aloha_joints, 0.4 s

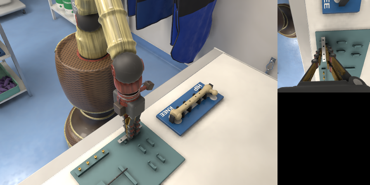R joints 41 25 6 93 0 56 66, 495 -408 38, 0 -1 -100, 95 -31 1, 13. Torso joints 42. Base. Camera 757 -825 730, -34 61 -72, 88 48 0
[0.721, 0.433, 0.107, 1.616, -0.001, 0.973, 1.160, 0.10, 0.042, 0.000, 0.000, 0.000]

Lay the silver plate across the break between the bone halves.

[0.685, 0.314, 0.115, 1.705, 0.006, 0.867, 1.192, 0.00, 0.042, 0.000, 0.000, 0.000]
